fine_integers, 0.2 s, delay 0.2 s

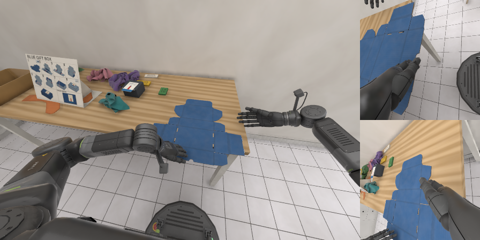R 519 -229 930, -38 91 -17, 79 22 -57, 30, tips 56 103 74, 27 144 97, 4 153 102, -17 142 101, -39 120 88. L 300 114 830, -20 24 -95, -62 72 31, 30, tips 56 -104 74, 27 -144 97, 4 -153 102, -18 -144 97, -40 -120 88. Base. Head 10 45. Camera 101 12 1358, 66 12 -74, 17 -99 -1
51868,-22881,93009,-13751,-11024,-4043,2992,5601,10349,7413,2690,14376,9668,433,15305,10236,-1718,14210,10117,-3941,12046,8838,29971,11367,83004,10375,-28156,-4471,2975,5582,-10358,7440,2685,-14379,9665,447,-15289,10191,-1780,-14446,9713,-3968,-12032,8850,0,0,0,1678,7814

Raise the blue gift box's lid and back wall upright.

56557,-23823,93255,-11848,-4932,-4008,2958,5567,10325,7486,2692,14367,9679,434,15288,10252,-1764,14531,9659,-3999,12280,8521,29854,11144,80955,10354,-28160,-4347,2974,5569,-10331,7494,2688,-14367,9679,447,-15241,10237,-1770,-14481,9742,-4030,-12278,8520,-6,-2,-2,1654,7800
